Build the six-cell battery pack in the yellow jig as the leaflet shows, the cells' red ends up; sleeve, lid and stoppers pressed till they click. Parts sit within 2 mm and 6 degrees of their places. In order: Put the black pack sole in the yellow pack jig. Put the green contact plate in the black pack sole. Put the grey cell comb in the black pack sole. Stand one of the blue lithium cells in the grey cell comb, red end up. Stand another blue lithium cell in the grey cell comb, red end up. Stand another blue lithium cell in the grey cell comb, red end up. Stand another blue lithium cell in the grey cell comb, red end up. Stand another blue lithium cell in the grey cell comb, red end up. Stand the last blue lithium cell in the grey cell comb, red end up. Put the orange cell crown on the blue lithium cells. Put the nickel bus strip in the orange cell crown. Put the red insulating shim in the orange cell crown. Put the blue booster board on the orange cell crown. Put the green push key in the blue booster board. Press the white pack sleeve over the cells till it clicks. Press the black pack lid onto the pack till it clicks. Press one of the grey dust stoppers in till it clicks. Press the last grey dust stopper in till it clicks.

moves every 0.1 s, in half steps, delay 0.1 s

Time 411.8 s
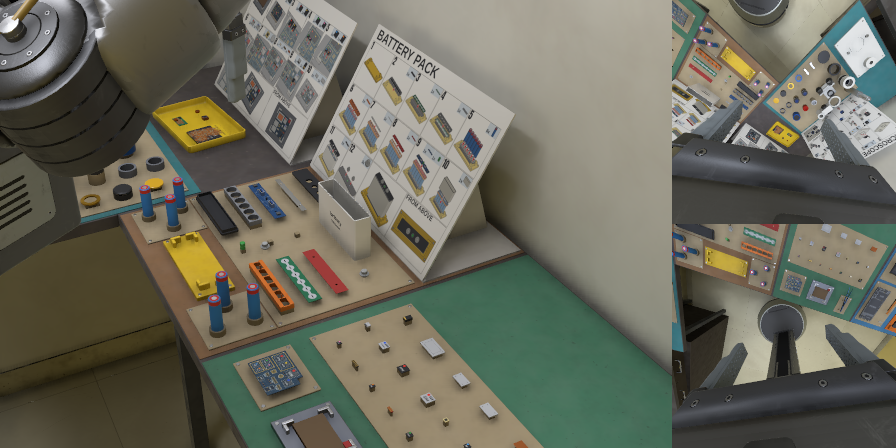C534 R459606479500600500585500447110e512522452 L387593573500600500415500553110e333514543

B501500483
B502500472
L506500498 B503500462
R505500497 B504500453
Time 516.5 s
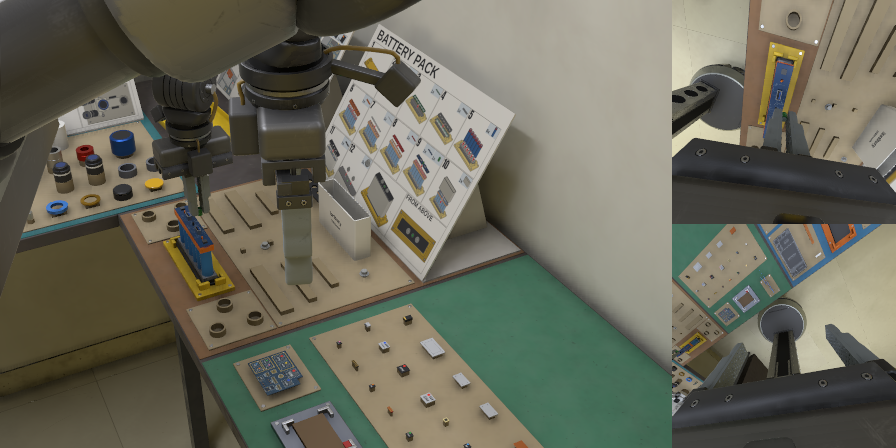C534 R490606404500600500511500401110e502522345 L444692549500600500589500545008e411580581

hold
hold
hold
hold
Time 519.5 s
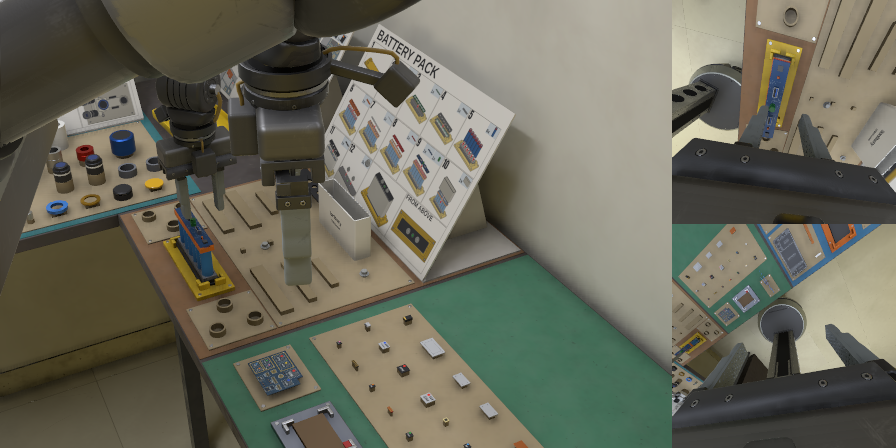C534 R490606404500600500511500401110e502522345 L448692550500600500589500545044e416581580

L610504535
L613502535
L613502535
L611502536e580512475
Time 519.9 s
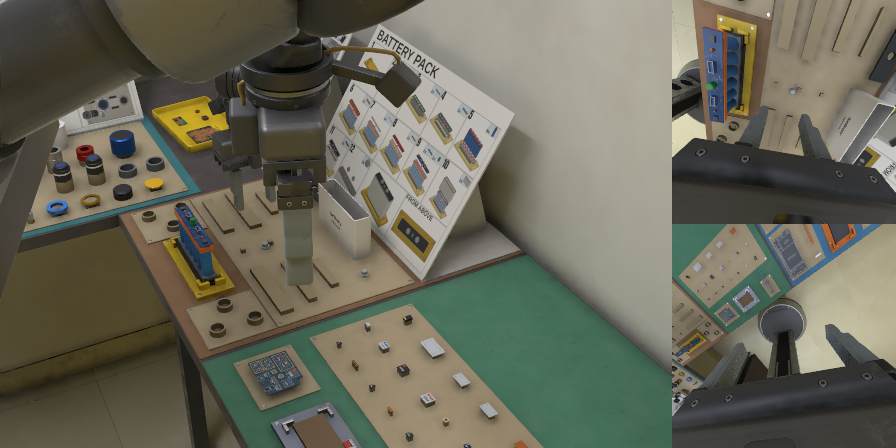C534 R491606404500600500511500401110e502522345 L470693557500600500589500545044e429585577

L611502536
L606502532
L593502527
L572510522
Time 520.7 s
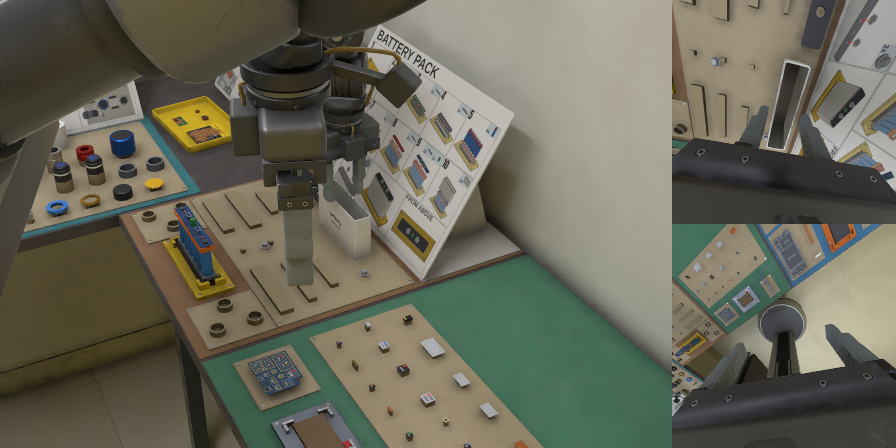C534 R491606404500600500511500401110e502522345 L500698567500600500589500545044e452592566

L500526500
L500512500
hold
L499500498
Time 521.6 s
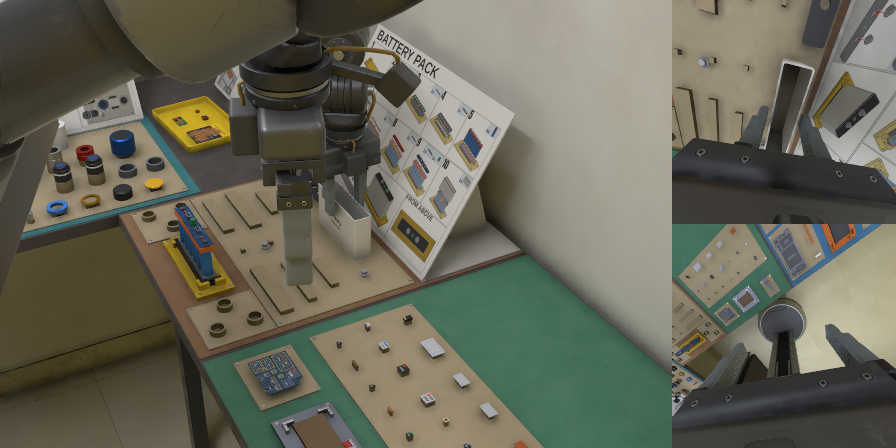C534 R491606404500600500511500401110e502522345 L501703567500600500589500545044e453594565

L500500500500500500460
L500500500500500500460
hold
hold
L499494498
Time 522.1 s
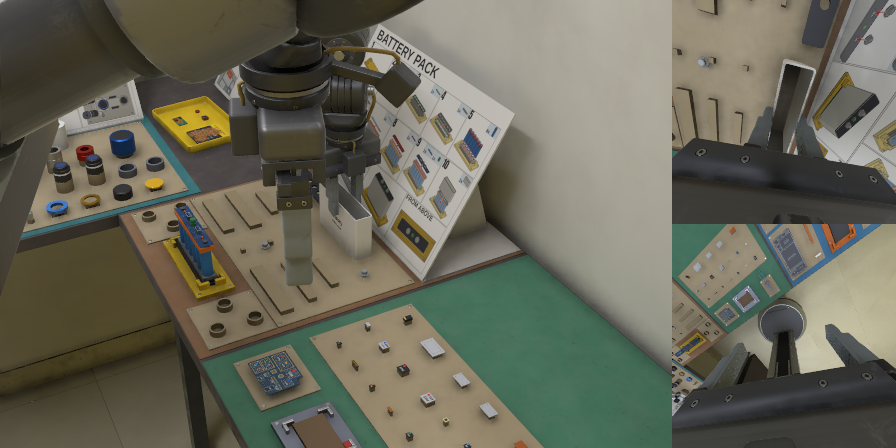C534 R490606404500600500511500401110e502522345 L501703567500600500589500545031e453594564

L496486498
L485476496
L466470490
L441466483
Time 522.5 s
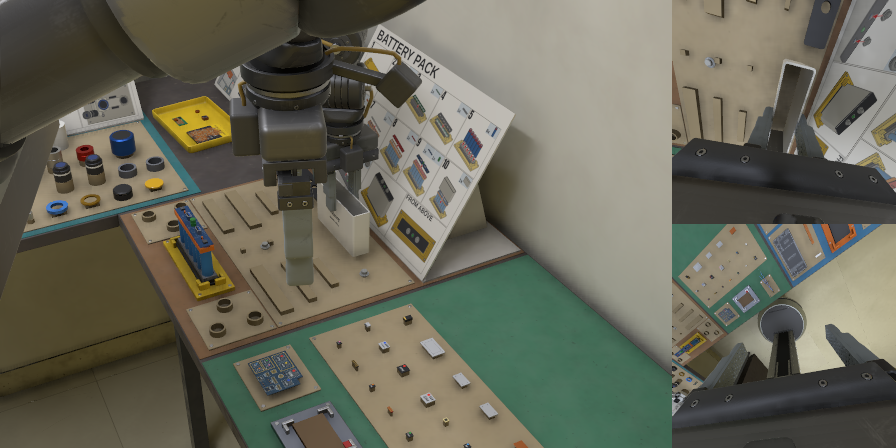C534 R491606404500600500511500401110e502522345 L498699566500600500589500545031e449592568

L421464475e430464543
L406460471e422460543
L398458467
L395456466
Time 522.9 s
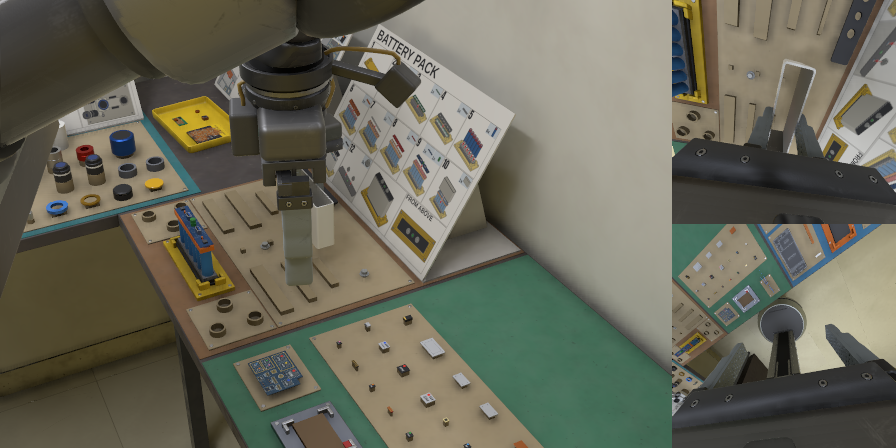C534 R490606404500600500511500401110e502522345 L480692560500600501589499545031e434584576

L394456465
L394456465
L395458466
L399460468
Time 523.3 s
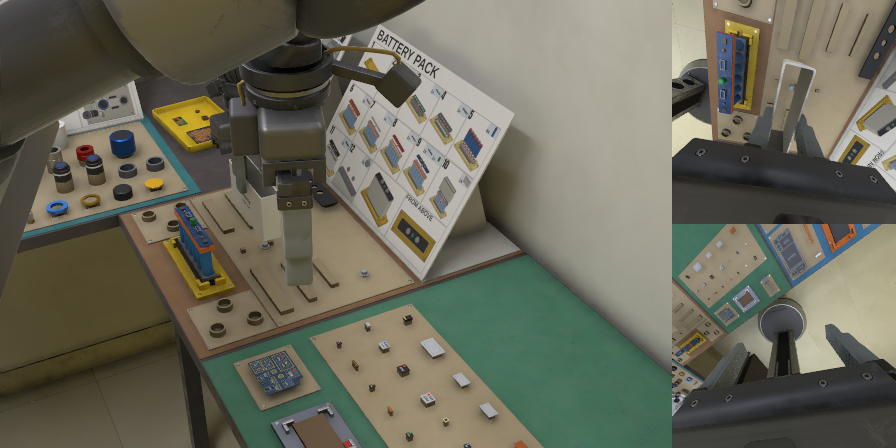C534 R491606404500600500511500401110e502522345 L459683553501600501589499546031e417578581

L406466471
L423474474
L440484481
L459492487
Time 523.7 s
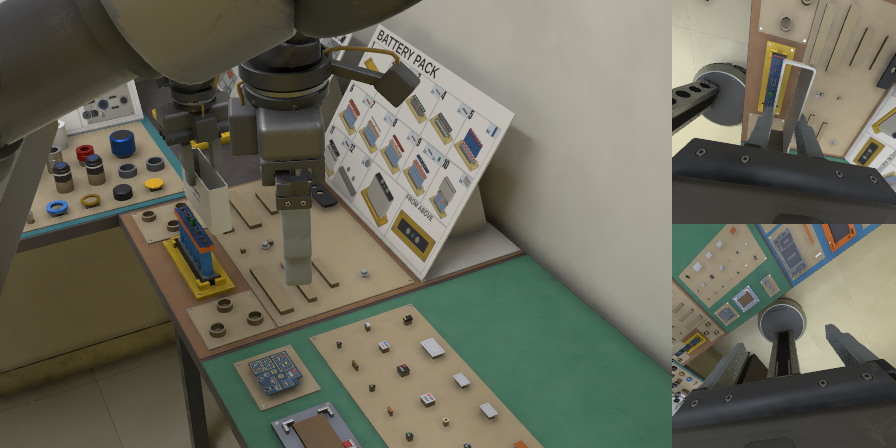C534 R490606404500600500511500401110e502522345 L443677548500600500589500545031e405574582

L475498493
L489500495
L496500498
hold
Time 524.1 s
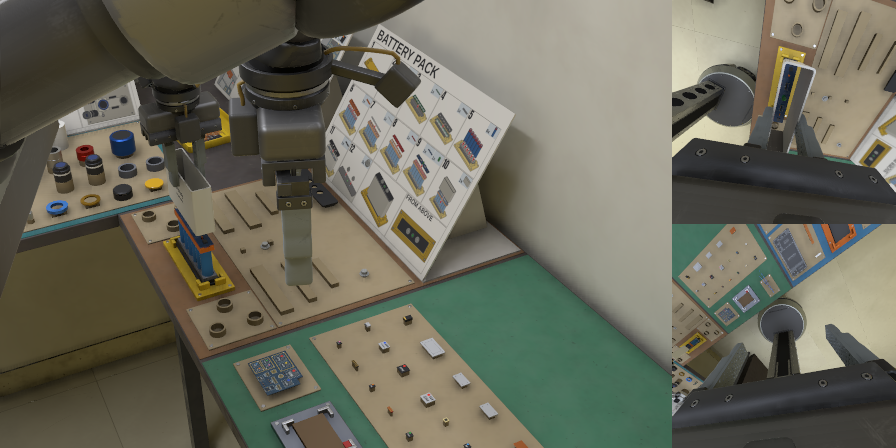C534 R490606404500600500511500401110e502522345 L440677547500600500589500545031e403573582

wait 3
L500502500
L500504500
L498510501
L498516501
L500528500
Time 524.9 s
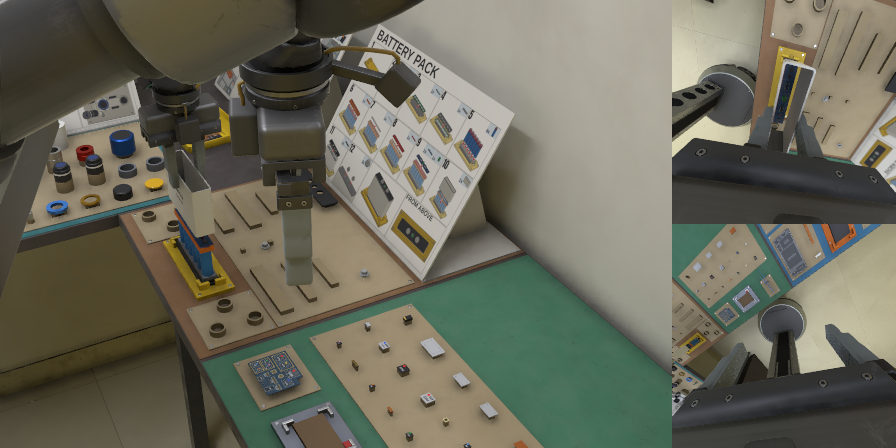C534 R490606404500600500511500401110e502522345 L440679547500600500589500545031e403573582

L502540499
L500558500
L500568500
L500566500
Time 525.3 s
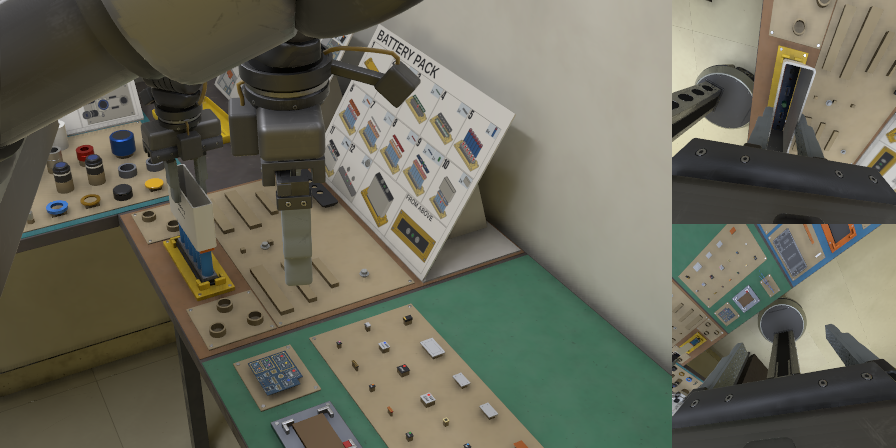C534 R490606404500600500511500401110e502522345 L440688547500600500589500545031e408578581

L499554498e527524496
L500536500e522514497
L500526500
L502518499
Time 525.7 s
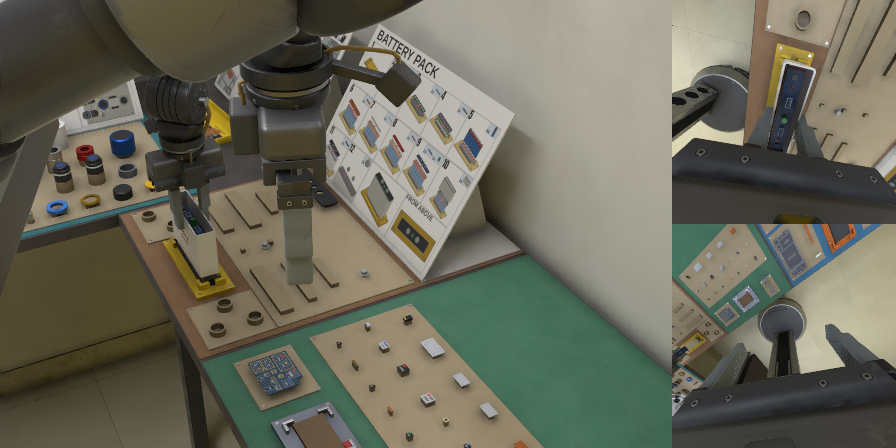C534 R491606404500600500511500401110e502522345 L440698548500600500589500545031e413582580

L499516498
L500510500
hold
hold
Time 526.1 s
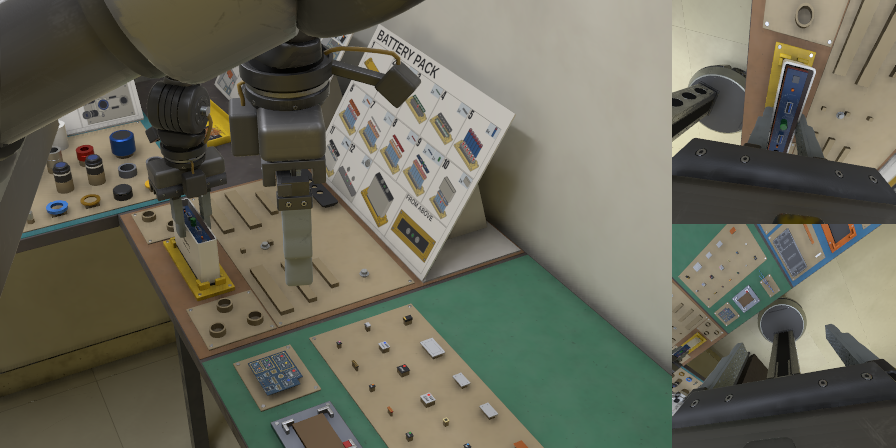C534 R490606404500600500511500401110e502522345 L440701547500600500589500545031e414583580

L500506500
L500510500
L500512500
L500516500
L500518500
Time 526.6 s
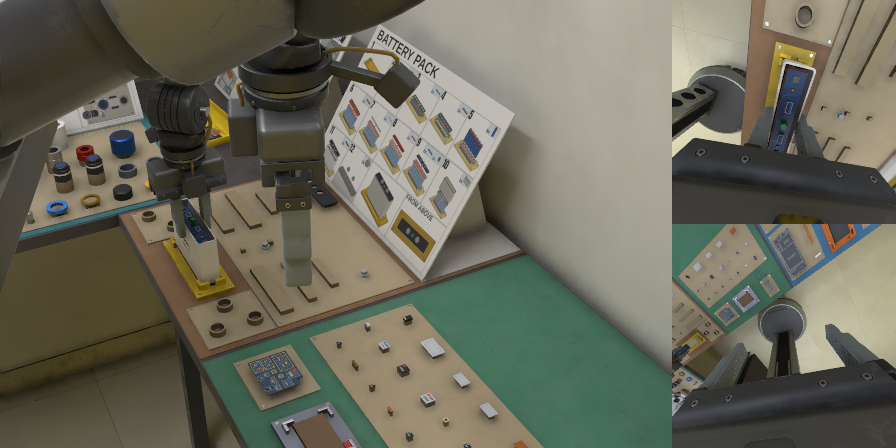C534 R490606403500600500511500401110e502522345 L440701547500600500589500545031e414584580

hold
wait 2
L498508501
L498500501
L500496500
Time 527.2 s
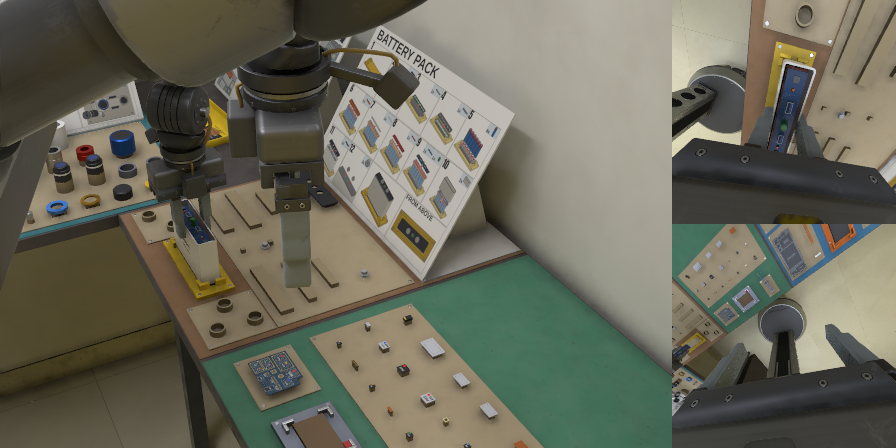C534 R490606403500600500511500401110e502522345 L440701547500600500589500545031e414584580

L500494500
L500492500
hold
hold
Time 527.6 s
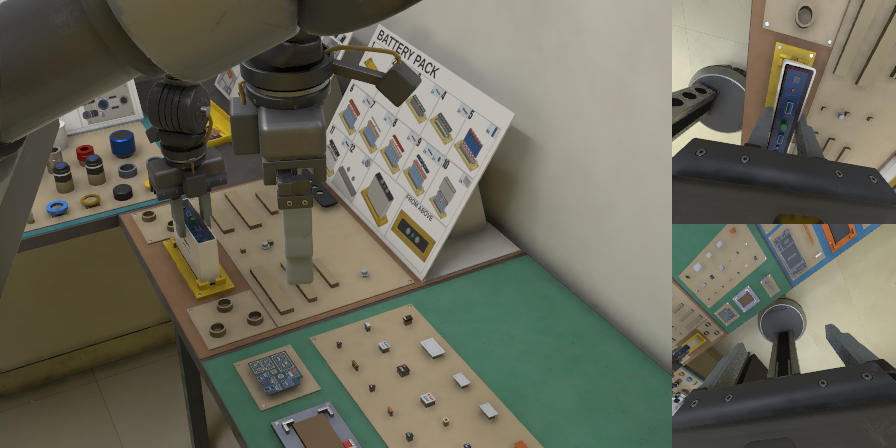C534 R491606404500600500511500401110e502522345 L440700548500600500589500546031e414583580

hold
hold
L500502500
L499506498
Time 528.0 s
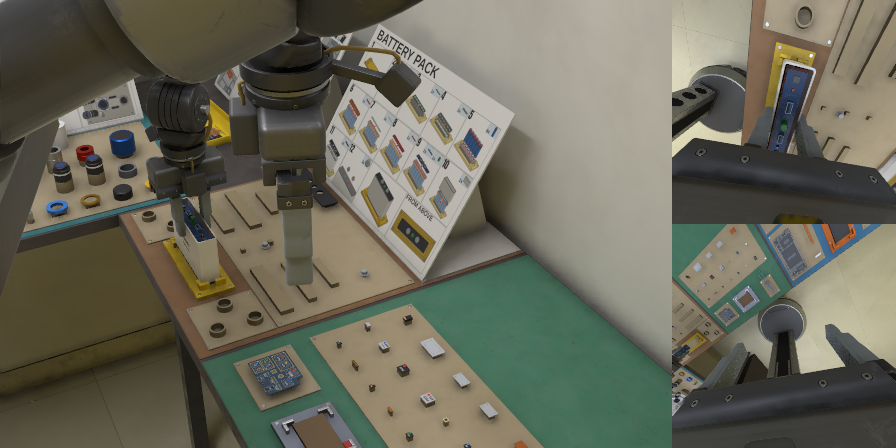C534 R491606404500600500511500401110e502522345 L440700548500600500589500546031e414583580

hold
hold
hold
L500502500500500500511
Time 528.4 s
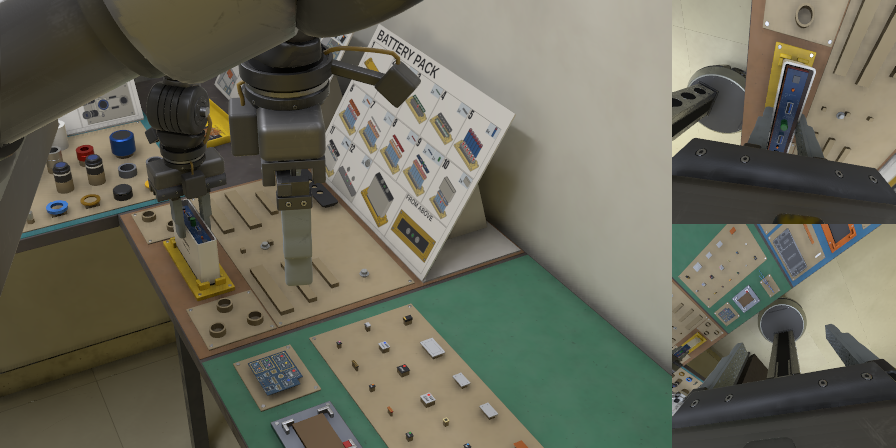C534 R490606404500600500511500401110e502522345 L440701547500600500589500546031e414584580

hold
hold
hold
L500498500
L500490500
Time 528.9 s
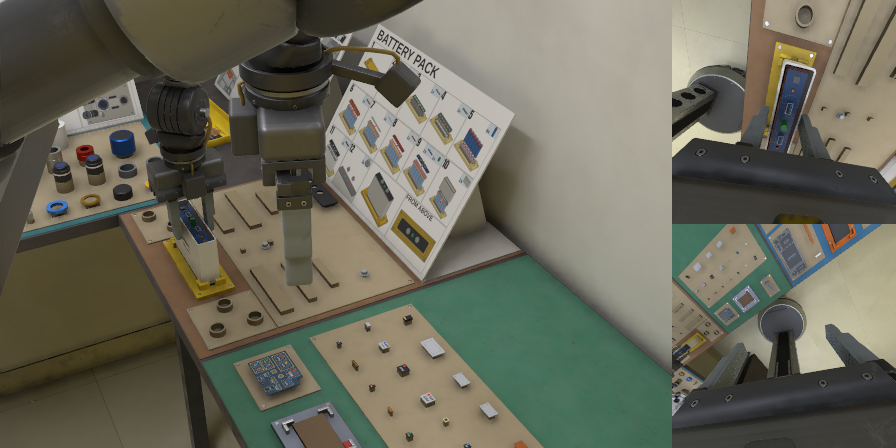C534 R490606404500600500511500401110e502522345 L440701547500600500589500545042e414584580

L500482500
L502468503
L507458510
L520462525
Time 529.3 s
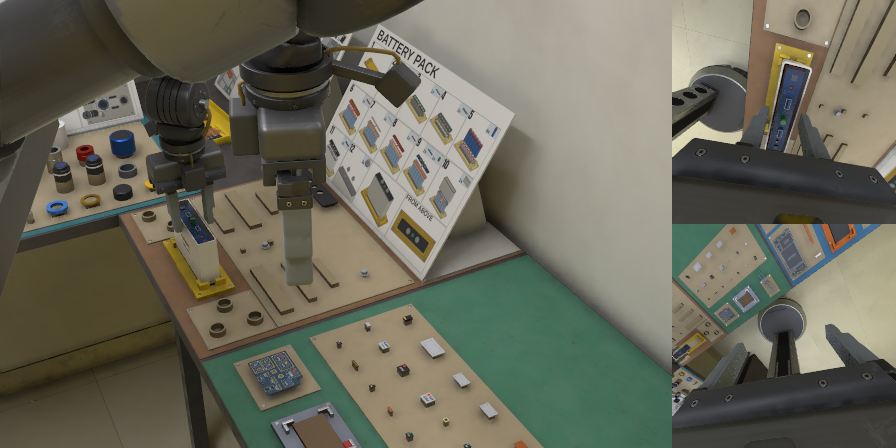C534 R490606404500600500511500401110e502522345 L441695548500600500589499546042e411580581

L533478540
L550496560
L559512573
L567522580
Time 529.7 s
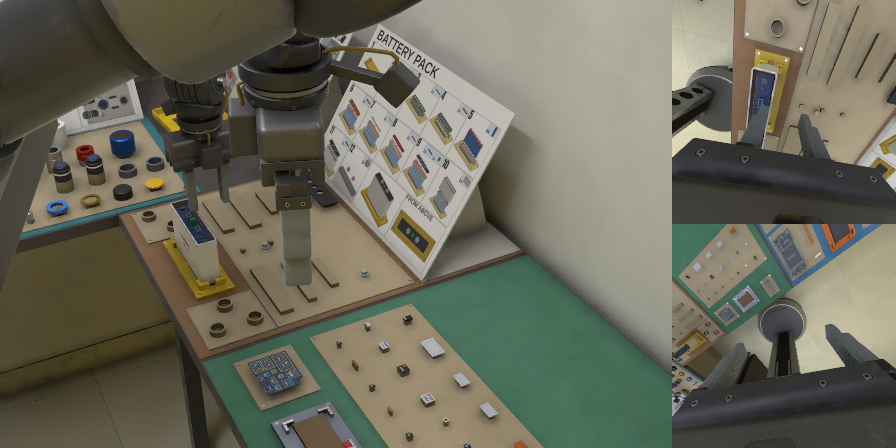C534 R490606404500600500511500401110e502522345 L449694559500600500589500546042e412579581

L568528582
L568530582
L567530585
L567530585e566526483
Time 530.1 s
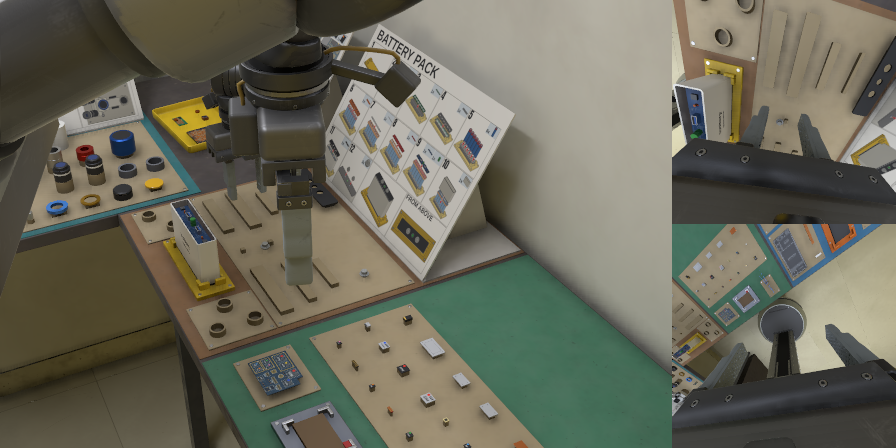C534 R490606404500600500511500401110e502522345 L463700576500600500589500546042e422584579

L569530583
L572530584
L568532582
L562528576
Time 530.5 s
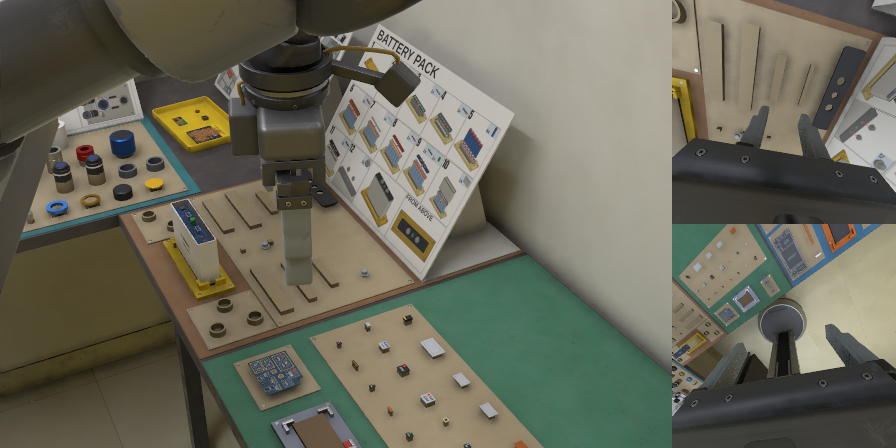C534 R491606404500600500511500401110e502521345 L477706592500600499589500546042e437592573

L554526569
L541522554
L529522538e569578424
L516524523e543576430
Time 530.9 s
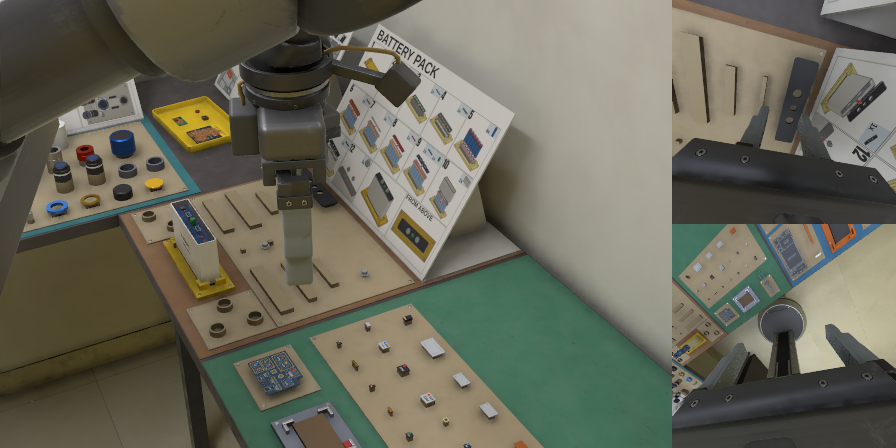C534 R491606404500600500511500401110e502522345 L485710604500600499589500546042e453605560

L509528509e519568445
L502524503
L500518500
hold
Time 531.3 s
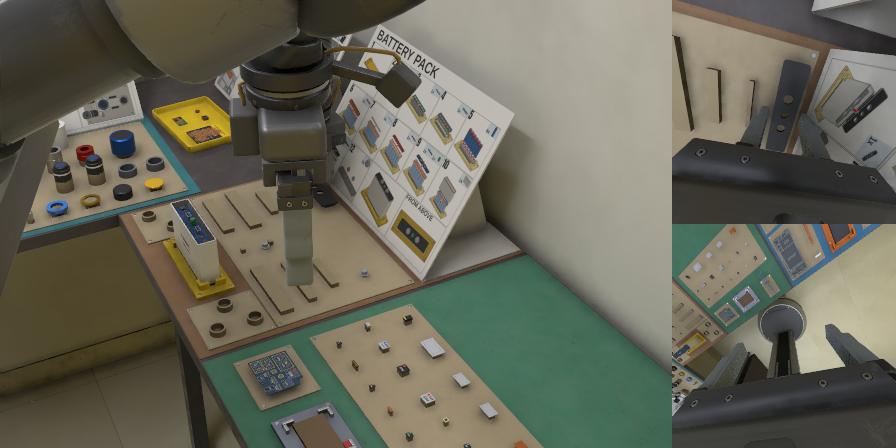C534 R490606404500600500511500401110e502522345 L486715605500600500589500545042e455615552

L500504500500500500500
hold
hold
hold
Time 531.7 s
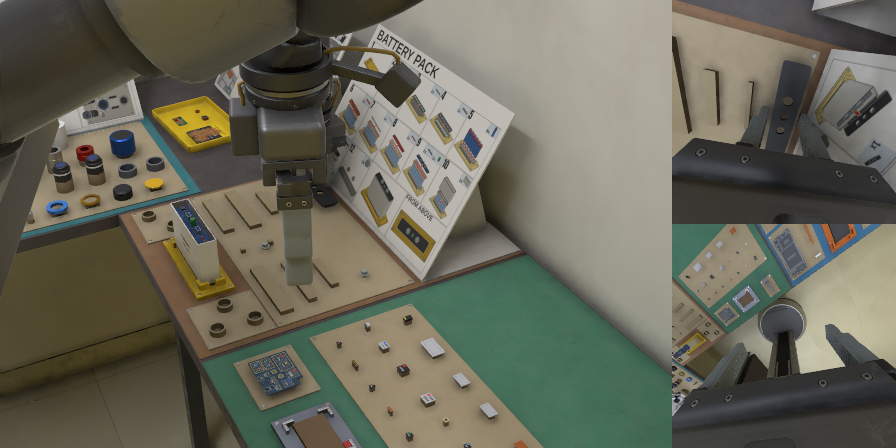C534 R491606404500600500511500401110e502522345 L487715605500600500589500545042e455616551

hold
L498500501500500500480
hold
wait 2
L499498498
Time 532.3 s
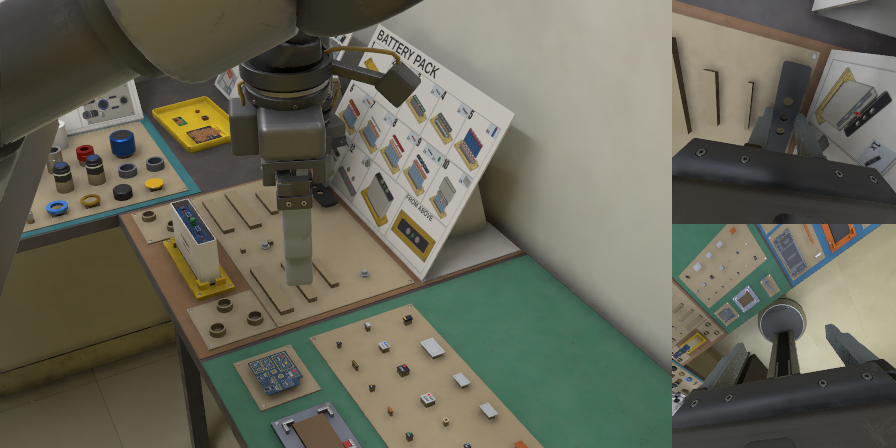C534 R490606404500600500511500401110e502522345 L486716605500600500589500545031e455616551

L497490500e503478515
L494482495e499454533
L484476482e475428562
L477474465
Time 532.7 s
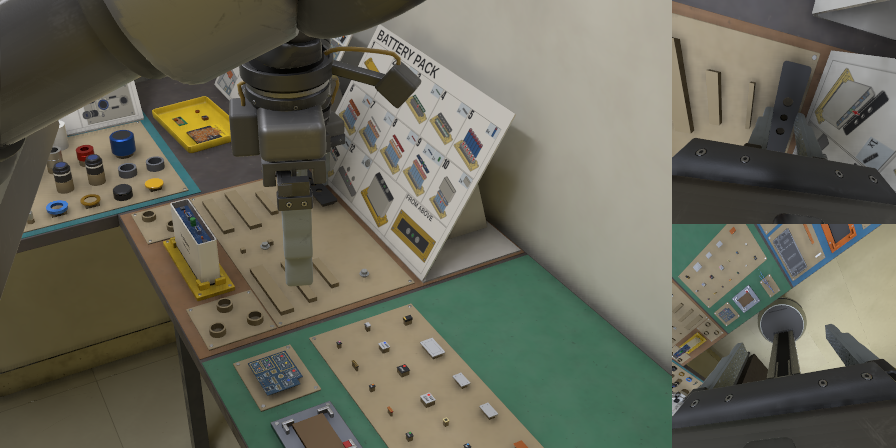C534 R491606404500600500511500401110e502521345 L486714604500600500589500546031e453608558

L466470445
L457466430e400438573
L449462418
L442460411
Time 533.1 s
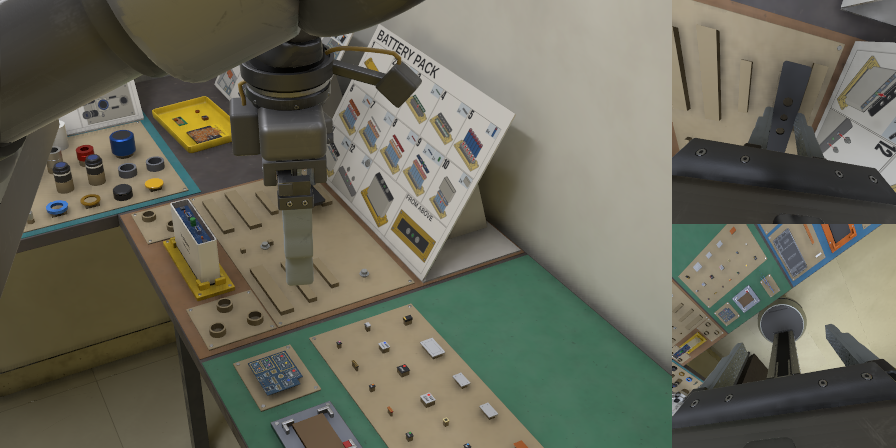C534 R490606404500600500511500401110e502522345 L479708593500600501589499545031e435595573

L437462405
L435462401
L433464403
L432464404
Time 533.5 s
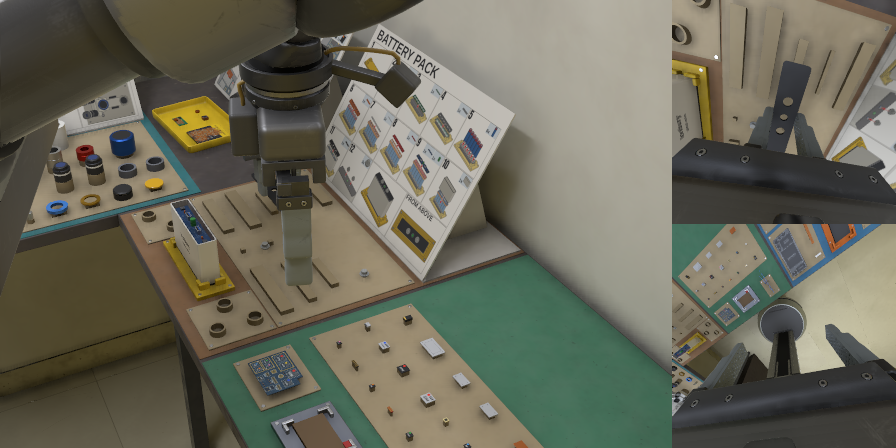C534 R491606404500600500511500401110e502522345 L467700574501600501589499545031e421586579

L437466407
L440470412
L452476429
L463482445
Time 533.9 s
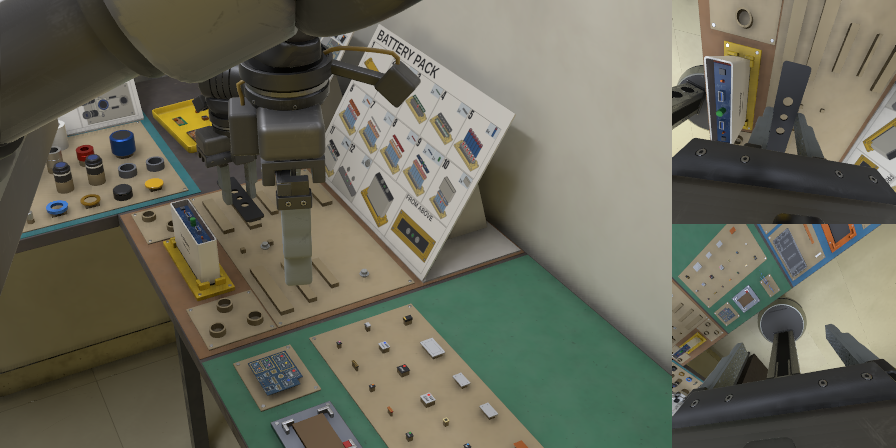C534 R490606404500600500511500401110e502522345 L455693557501600501589499545031e414582580

L475486464
L485492479
L492496489
hold
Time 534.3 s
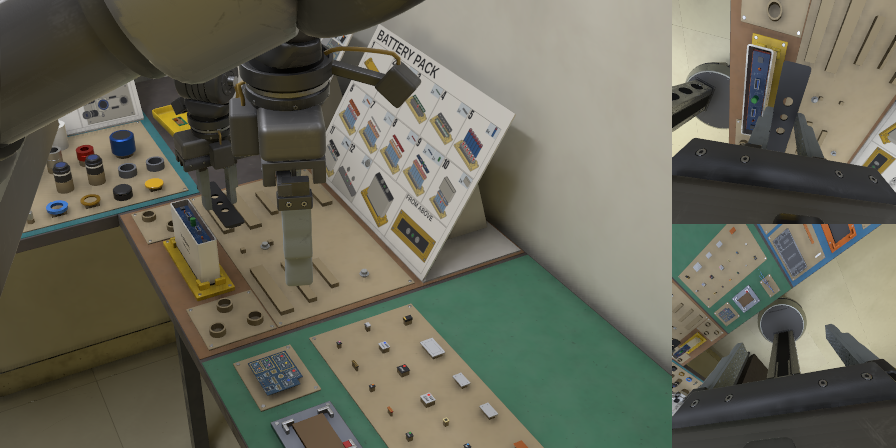C534 R490606404500600500511500401110e502522345 L451690550500600500589500545031e413582580

hold
hold
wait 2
L489500498
L479502495
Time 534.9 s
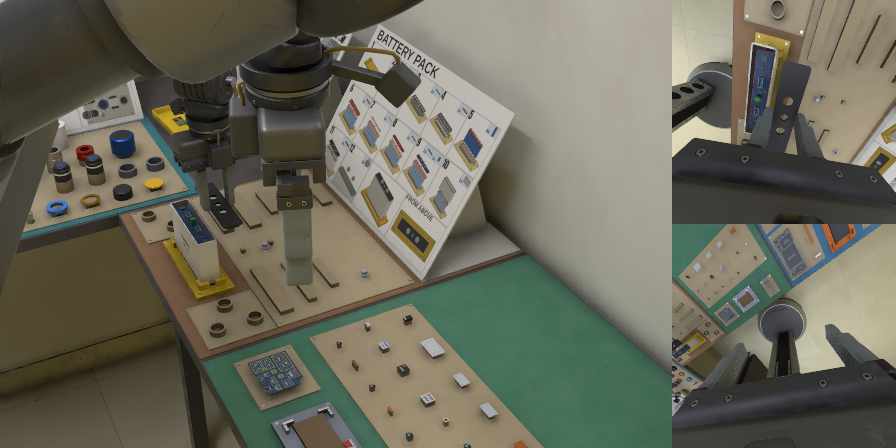C534 R491606404500600500511500401110e502522345 L450690550500600500589500545031e413582581

L467502492
L460502489
L461504491
L470506492
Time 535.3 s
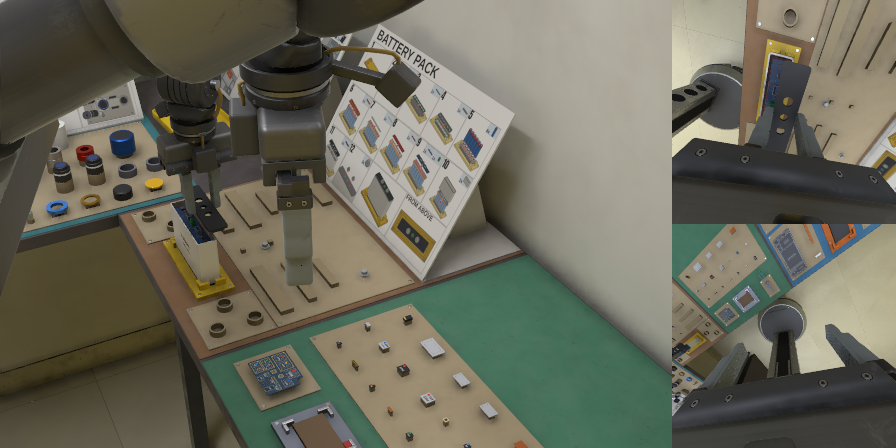C534 R490606404500600500511500401110e502522345 L443691548500600500589500545031e409580581

L481506494
L488508496
L496512498
L499514498
